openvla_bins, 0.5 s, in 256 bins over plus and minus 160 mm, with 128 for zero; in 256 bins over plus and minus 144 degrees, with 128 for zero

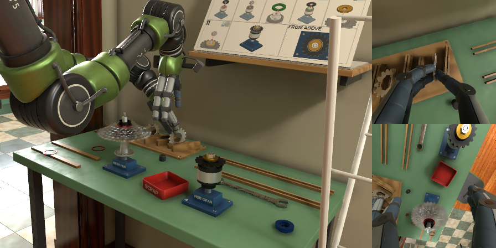R -42 -41 963, -5 96 28, -27 26 -93, 126, tips 0 -75 146, 12 74 147, -12 74 147. L -42 17 1245, 36 79 49, 52 27 -81, 0, tips 0 9 146, 12 -7 148, -12 -7 148. Base. Camera 435, 5 -96 -28

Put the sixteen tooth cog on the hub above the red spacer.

128 128 128 128 128 128 255 128 128 128 128 128 128 128 128 128 118 97 106 125 127 123 1 128 113 118 128 141 120 128 141 120 128 128 128
